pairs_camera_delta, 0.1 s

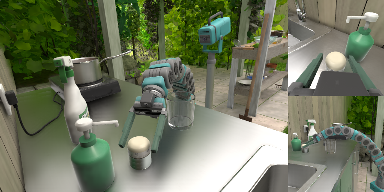R -14 116 410, -26 74 -63, -94 -5 33, 71. Camera 1222, -8 -93 -36

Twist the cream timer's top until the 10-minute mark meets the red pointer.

position x=-1 y=-2 z=+0 rotation rx=-0.4 ry=-5.1 rz=-2.0
